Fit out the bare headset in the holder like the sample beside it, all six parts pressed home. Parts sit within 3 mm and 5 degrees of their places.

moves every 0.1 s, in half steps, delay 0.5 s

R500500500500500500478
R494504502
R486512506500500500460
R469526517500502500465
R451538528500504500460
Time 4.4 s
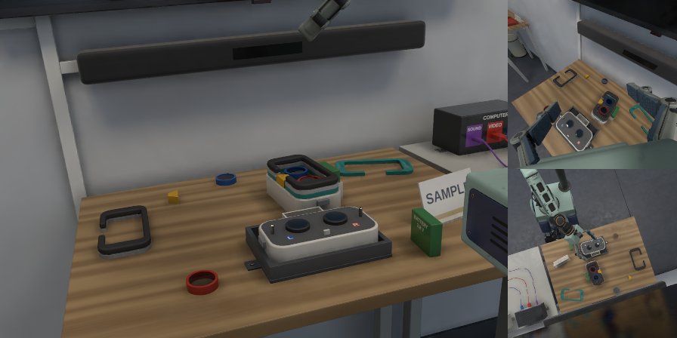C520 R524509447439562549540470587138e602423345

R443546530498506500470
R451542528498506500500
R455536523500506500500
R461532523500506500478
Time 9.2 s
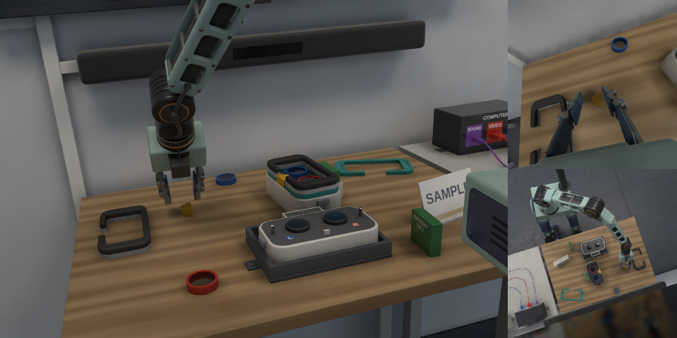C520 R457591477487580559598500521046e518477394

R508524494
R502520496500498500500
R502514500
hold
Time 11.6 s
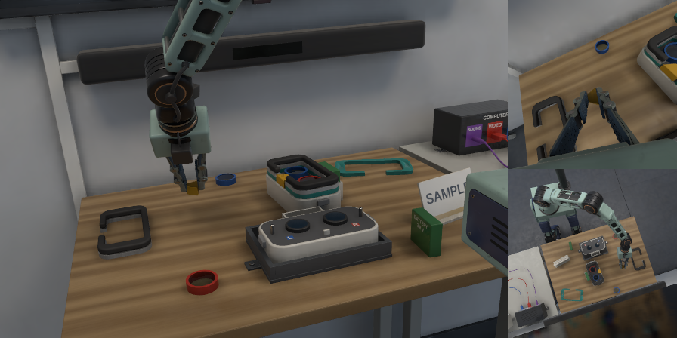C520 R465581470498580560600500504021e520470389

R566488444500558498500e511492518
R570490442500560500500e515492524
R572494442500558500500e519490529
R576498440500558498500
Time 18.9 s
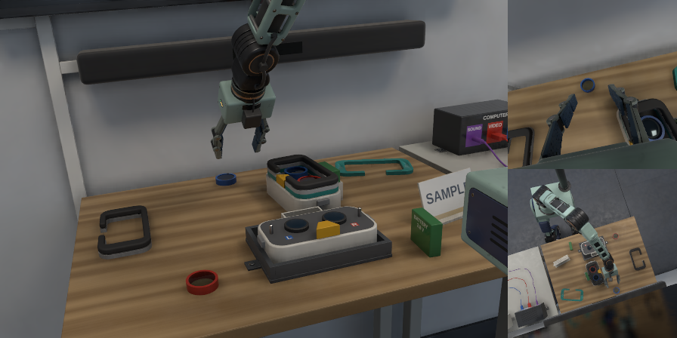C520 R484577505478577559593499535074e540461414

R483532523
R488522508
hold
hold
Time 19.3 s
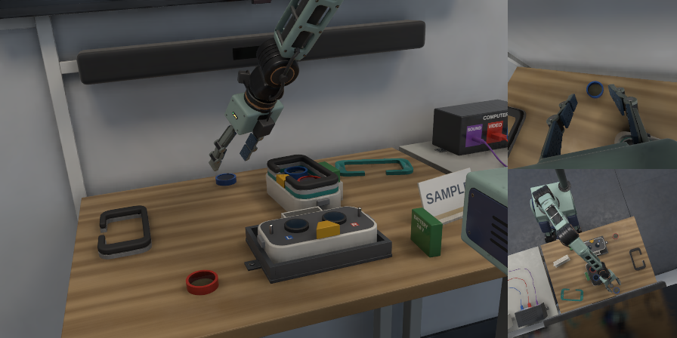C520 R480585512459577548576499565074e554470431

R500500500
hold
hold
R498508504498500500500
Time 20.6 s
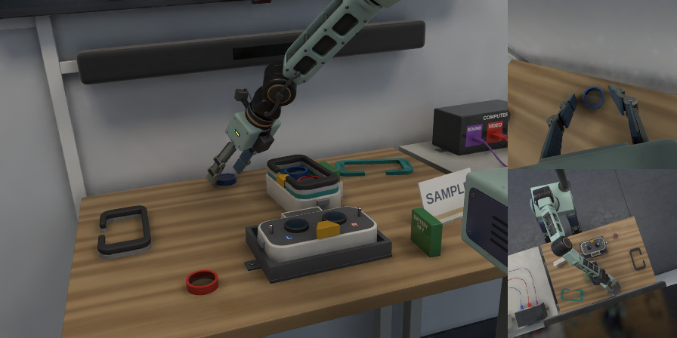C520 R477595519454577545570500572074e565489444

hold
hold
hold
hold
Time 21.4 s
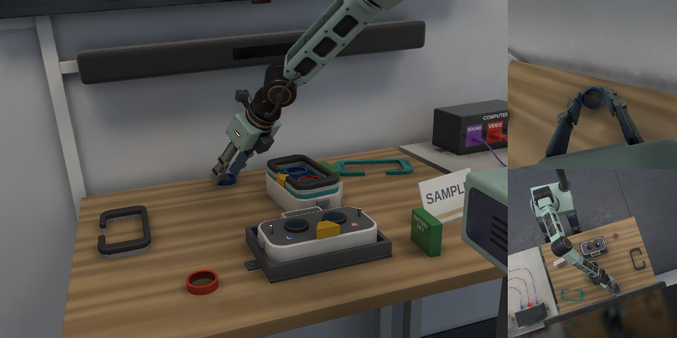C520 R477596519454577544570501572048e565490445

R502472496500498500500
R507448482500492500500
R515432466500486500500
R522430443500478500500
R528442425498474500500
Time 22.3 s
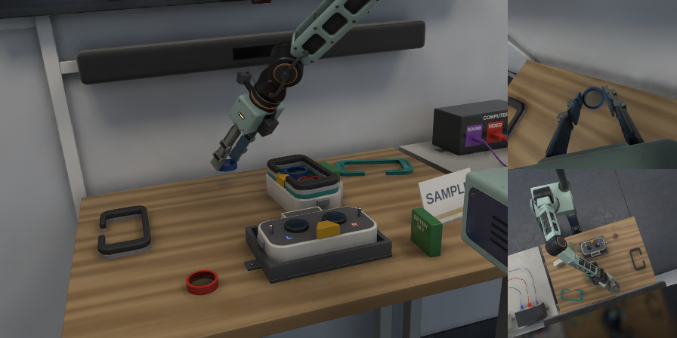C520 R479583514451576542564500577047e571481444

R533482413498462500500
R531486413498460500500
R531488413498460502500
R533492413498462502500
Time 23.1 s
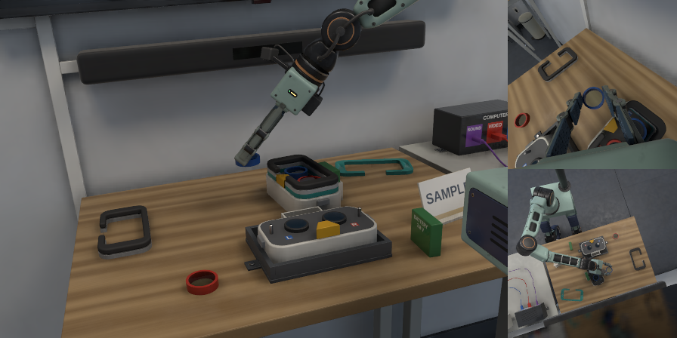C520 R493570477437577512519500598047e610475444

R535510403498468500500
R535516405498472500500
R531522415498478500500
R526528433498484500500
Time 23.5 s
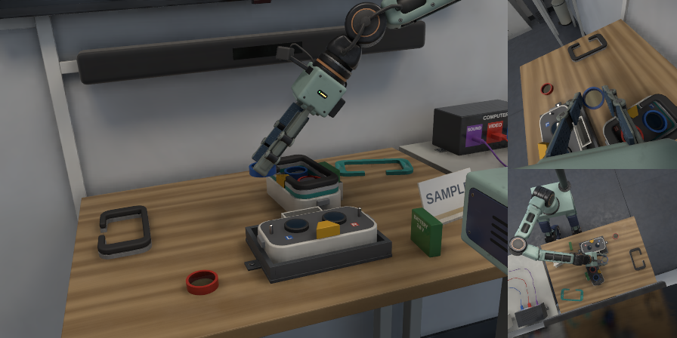C520 R501570458436577495492499600047e625484443

R517530457500490500500
R507526480
R502516492
hold
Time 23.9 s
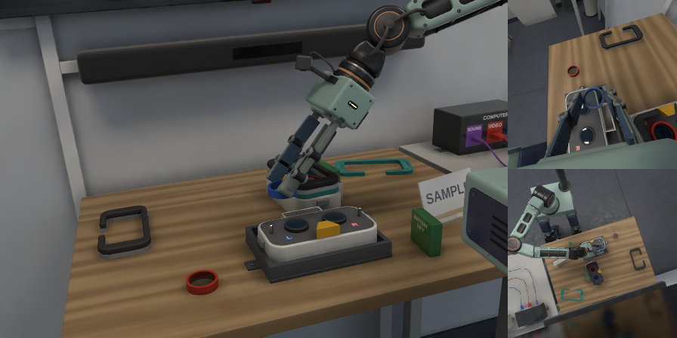C520 R508572437439577481470500595047e634490441

hold
hold
R500500502
R502504506
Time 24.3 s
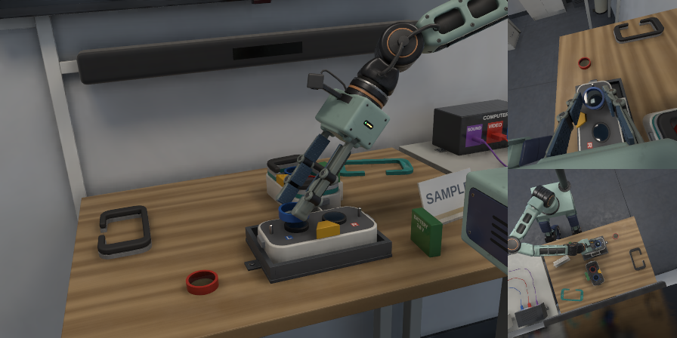C520 R512578429440577477464500593047e636492440

R502508508
R502510508
R504510506498500498500
R502510504
R500510500500500500500
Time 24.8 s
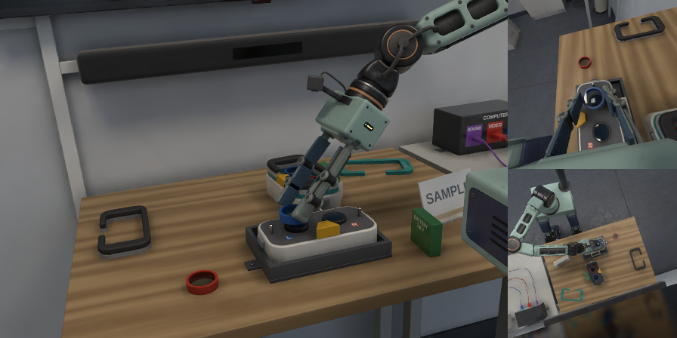C520 R512578430440577477464500593047e636492441

R500512500
R502512500
R500512500
R500510500
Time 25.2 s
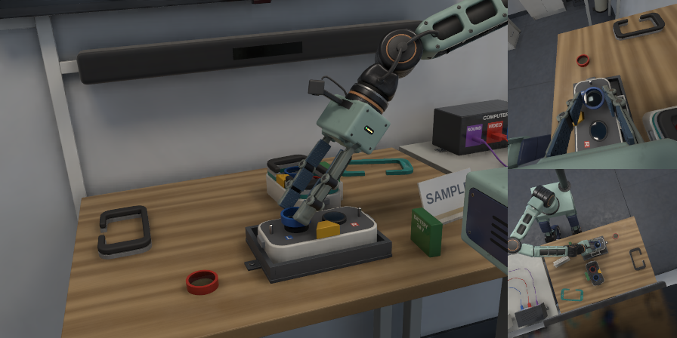C520 R512580431440577477464501593047e636494441

R500512500
R500516500
R500522500
R500526500
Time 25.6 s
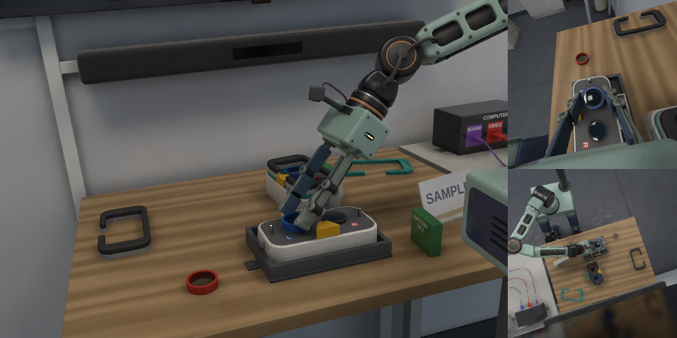C520 R512583431440577477464501593047e636496441

R500530500
R500534500
R498502502500500500500
R498500502500500496500
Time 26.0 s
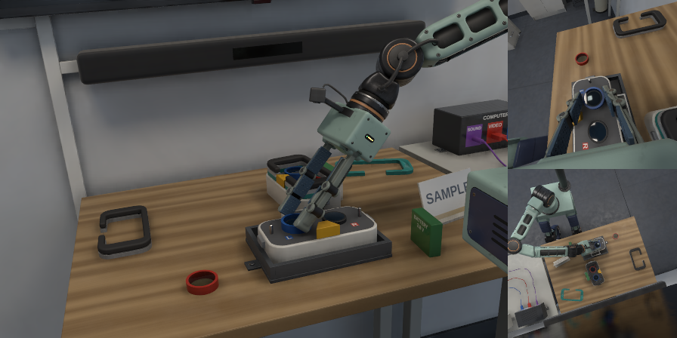C520 R512583431439576477464500593047e636497441

hold
hold
hold
hold
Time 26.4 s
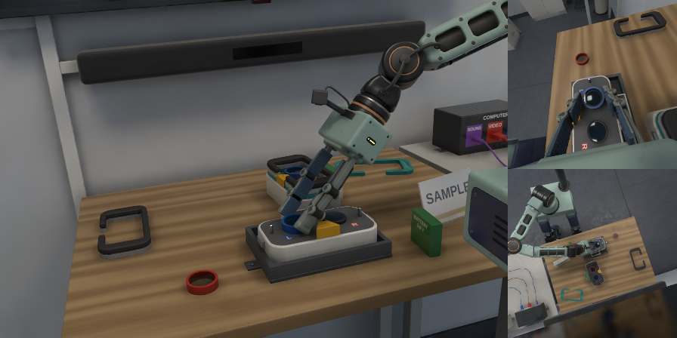C520 R512584431439575477464499593048e636498441

R500500500498502500510
R500500500498502498509
R500500500500500498500
hold
hold
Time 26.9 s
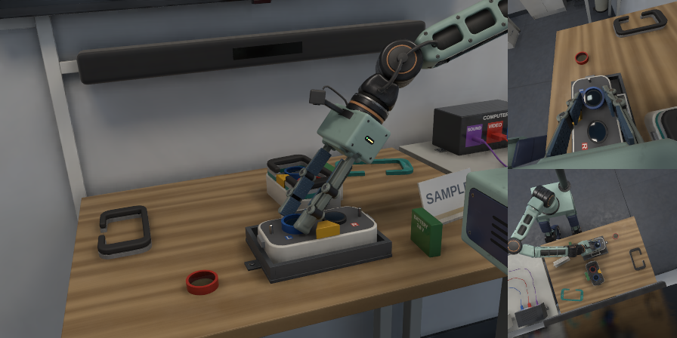C520 R512584431440577477464500593047e636497441

R500492500
R500482500
R490474492500504498500
R473470481502508494518
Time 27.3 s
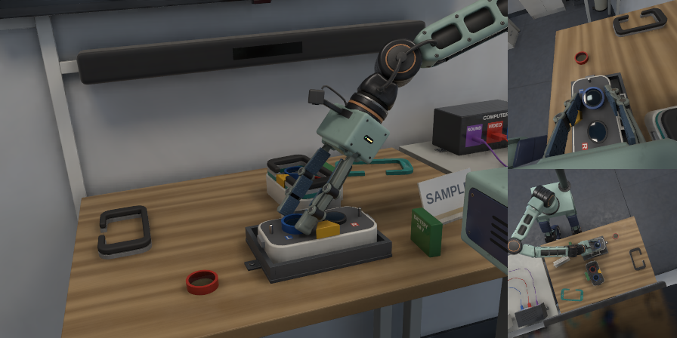C520 R512584431440577477464500593056e635496442

R455478469503514484500
R443490462507522472500
R437498458507530468500
R433504458505536476500
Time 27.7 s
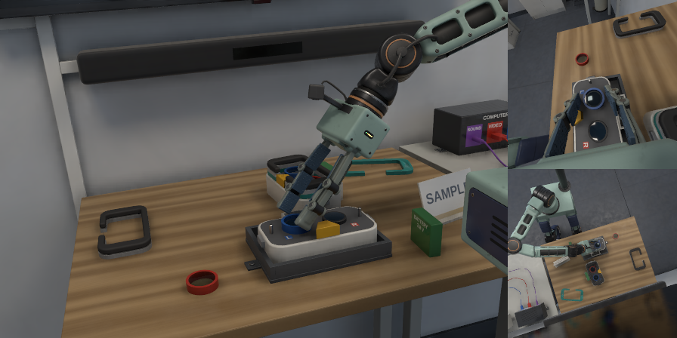C520 R512581431440577477465500594056e636495441

R435510462502540486500e346426447
R441512466500538496500e391472469
R457518471500530508500e450522510
R467520477503524518500e493566546
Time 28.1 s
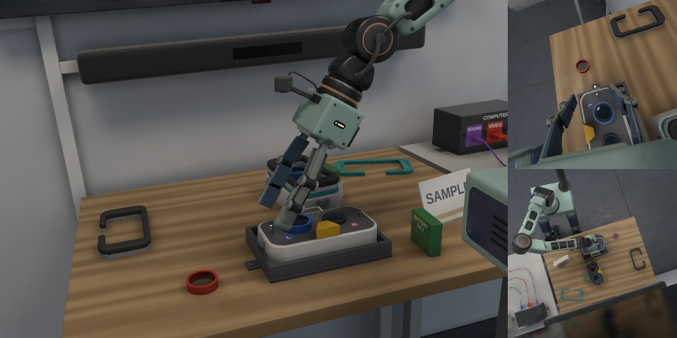C520 R502578424450586488477501597074e615473441

R467518481503524522500e504588558
R459522483501522520500e490592550
R453538481501518518500e469602543
R458544485502514512500e459596529
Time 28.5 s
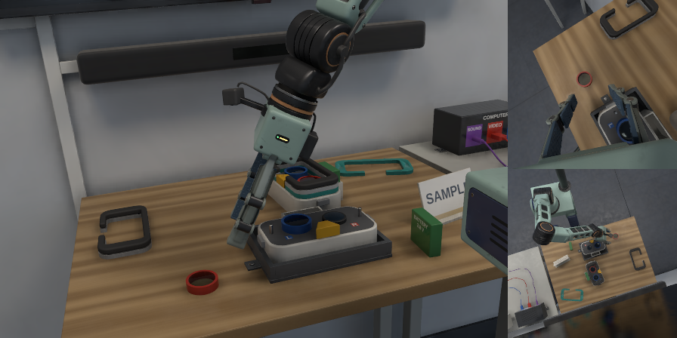C520 R488580416456590502504500600074e582455432

R472538491e471564517
R486524498e484532507
R496512502e494512502
Re502502502
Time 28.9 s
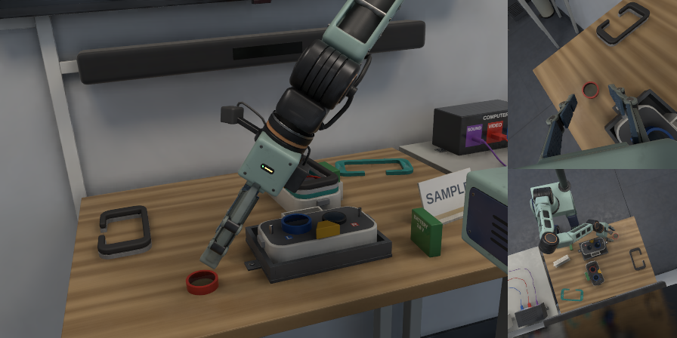C520 R480585412445583511520500598074e579471442

hold
hold
R498508502500500502500
R498516506
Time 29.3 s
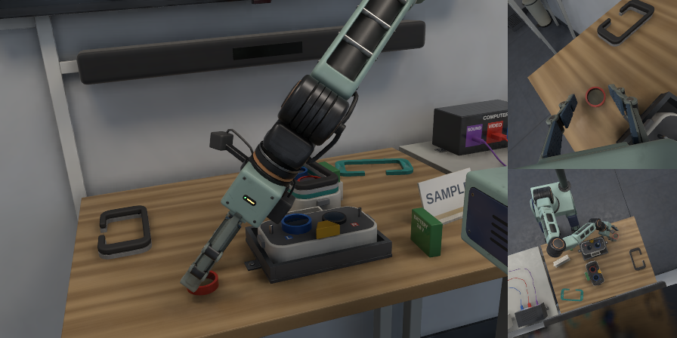C520 R475592411442580515525500597074e572486446

R496520508
R494516504
R498510500
R500504500
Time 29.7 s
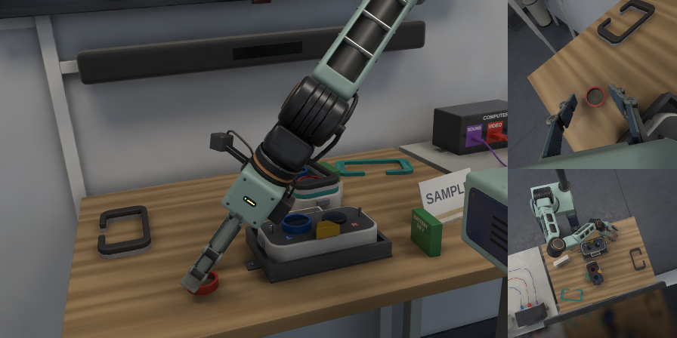C520 R475592411442580515525500597074e572486446

hold
R500500500500500500464
hold
hold
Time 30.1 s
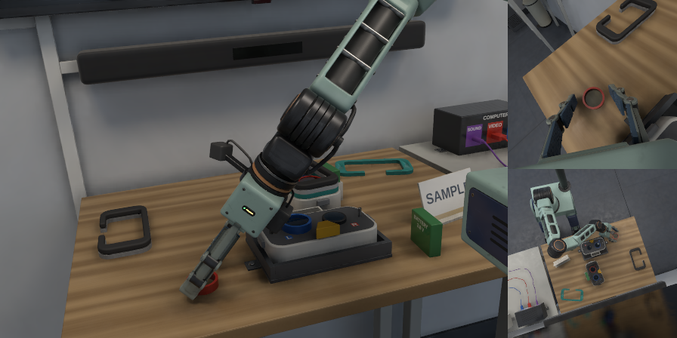C520 R474596412442580515525500597074e572490447

hold
hold
hold
hold
hold
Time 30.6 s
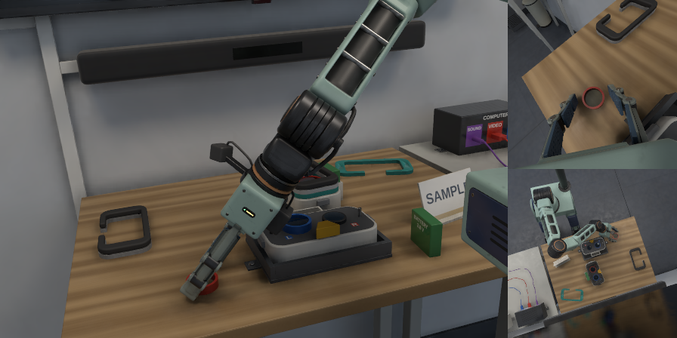C520 R474596412442580515525500597067e572491447

hold
hold
R500488500
R502474502500498500500
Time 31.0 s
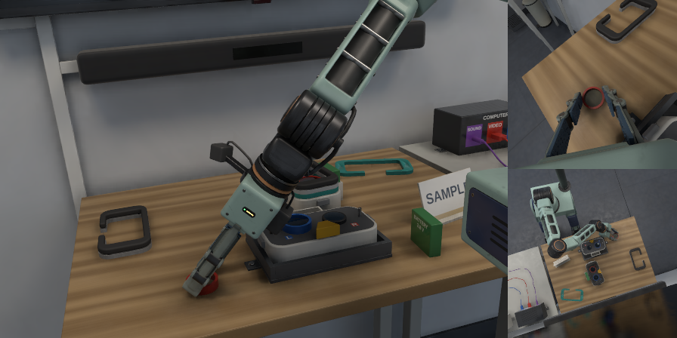C520 R474596412442580515525500597048e572490447

R512452506500494500500
R522434509500488500500
R541426519500482500500
R559432526500476500500
R573444532500472500500
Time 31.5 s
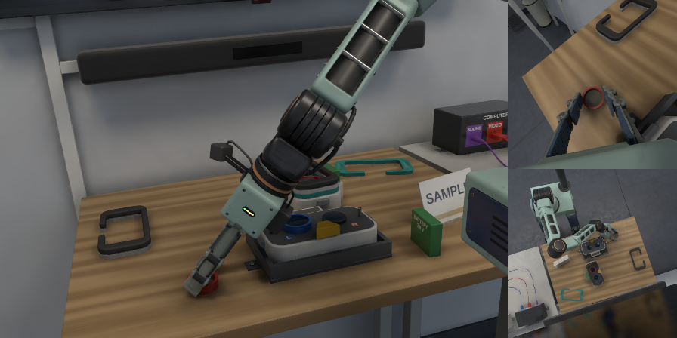C520 R474595412441580515525500597048e572490447

R579458534500472500500
R583470535500470500500
R587478537498470500500
R587486539498470498500
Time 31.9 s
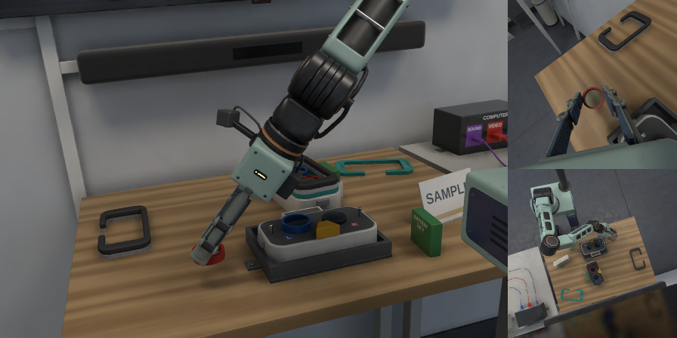C520 R479583414441580510517500599048e581474443

R587494539500470498500
R589504541500472498500
R591514539500476500500
R575524532500482500500
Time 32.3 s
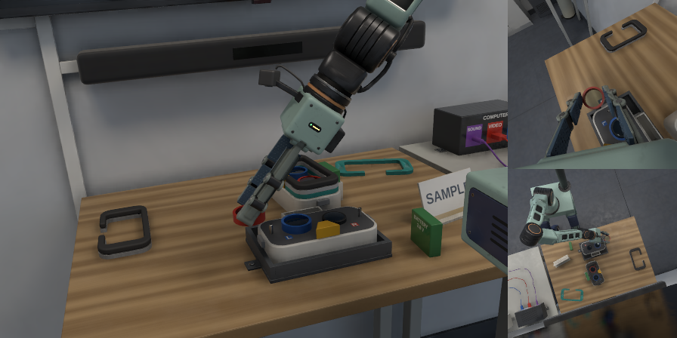C520 R496572421439579498495499600048e598453431

R559530526500488498500
R535532517
R516528507
R504516500
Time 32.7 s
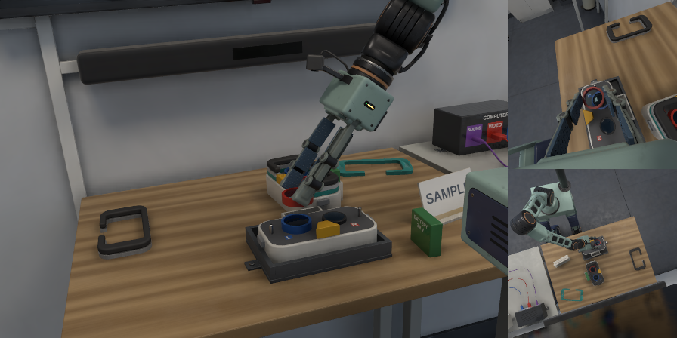C520 R515571430442580484474500596048e603443421

R500506500
hold
hold
hold
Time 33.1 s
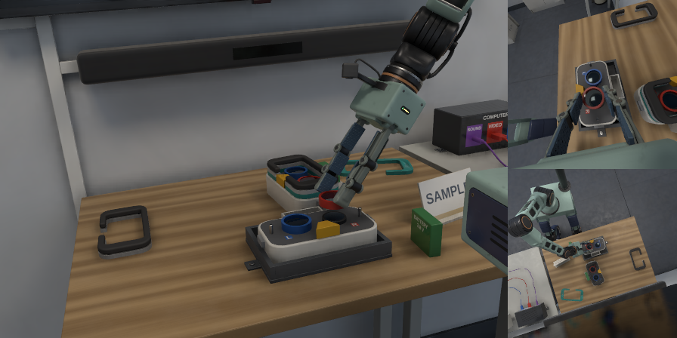C520 R528576436443580478465500593048e608447424

R498504502502498502500
R496508504
R496510504
R496510502
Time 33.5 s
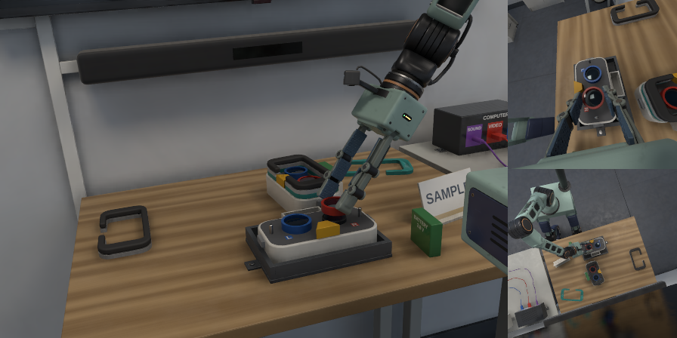C520 R528578436444580479465500594048e608448426

R498510502
R500512502
R500512500
R500512500
R500512500502502500500
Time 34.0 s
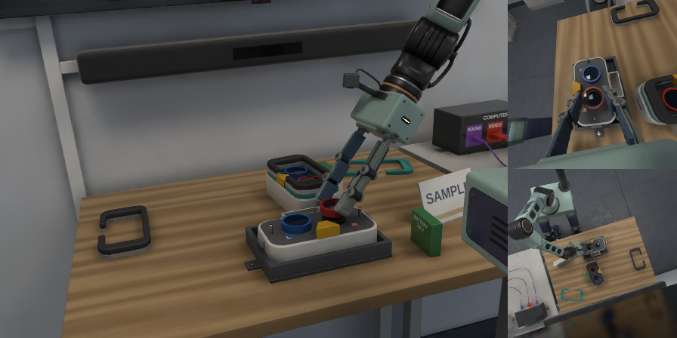C520 R528580436443580479464499593048e608450427

R500510500
R500514500
R500518500
R500522500
